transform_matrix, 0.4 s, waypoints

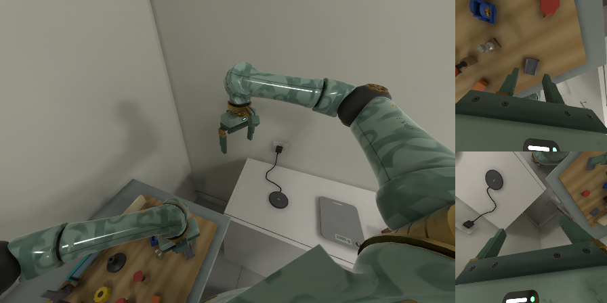R 475 -242 1188, 0 -1 -100, -23 97 -1, 110. L 323 26 936, 0 1 -100, 3 -100 -1, 48. Base. Camera 104 -35 1526, 68 -31 -67, -41 -91 0
right matrix: -0.974 -0.227 -0.004 0.475 -0.226 0.974 -0.007 -0.242 0.006 -0.006 -1.000 1.188; gripper: 0.110
left matrix: 0.999 0.033 -0.002 0.323 0.033 -0.999 0.009 0.026 -0.002 -0.009 -1.000 0.936; gripper: 0.048
base: 0.000 0.000 0.000

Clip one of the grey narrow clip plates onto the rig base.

right matrix: -0.974 -0.226 -0.004 0.475 -0.226 0.974 -0.007 -0.242 0.006 -0.006 -1.000 1.189
left matrix: 0.999 0.043 0.004 0.320 0.043 -0.999 -0.004 0.024 0.003 0.004 -1.000 0.886
